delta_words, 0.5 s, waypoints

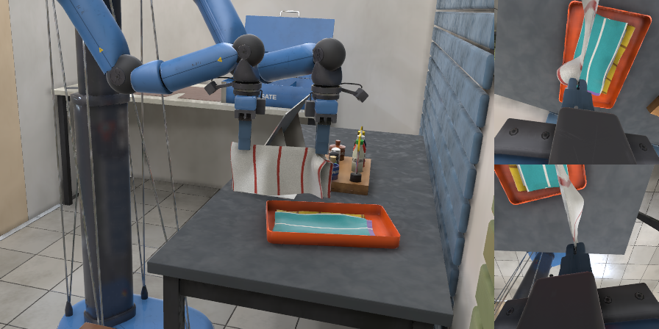R 6 325 1234, 0 100 0, -5 0 -100, 2. L 192 326 1226, 0 100 0, 4 0 100, 2. Base. Camera 568, 1 29 96, 100 -4 0

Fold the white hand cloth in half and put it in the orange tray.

R left 1 close 1 L right 0 tipaway 0 close 2 B501501500
